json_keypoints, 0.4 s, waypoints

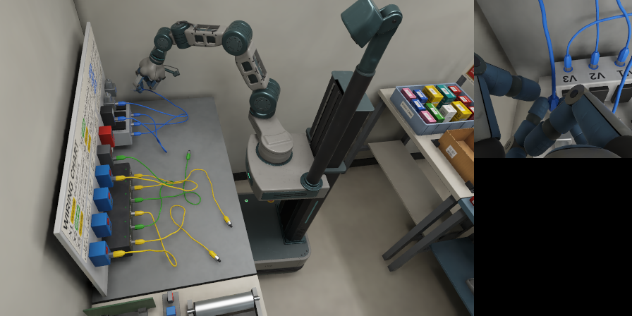R 600 -302 1001, 40 0 -92, 67 67 30, 34, tips 0 -31 128, -24 0 98, 0 21 155, -20 0 154. Base. Camera 414 835 1916, -15 -62 -77, -99 12 10
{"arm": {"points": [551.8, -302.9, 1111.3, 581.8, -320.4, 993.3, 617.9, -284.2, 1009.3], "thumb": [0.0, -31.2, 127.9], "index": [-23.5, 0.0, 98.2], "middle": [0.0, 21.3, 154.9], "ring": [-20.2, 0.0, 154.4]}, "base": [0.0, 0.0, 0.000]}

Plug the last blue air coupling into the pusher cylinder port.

{"arm": {"points": [592.5, -304.4, 1114.6, 634.4, -314.1, 1000.9, 656.1, -284.3, 1013.0], "thumb": [0.0, -31.3, 128.0], "index": [-23.4, 0.0, 98.4], "middle": [0.0, 10.3, 149.2], "ring": [-9.3, 0.0, 149.0]}, "base": [0.2, 0.0, 0.000]}
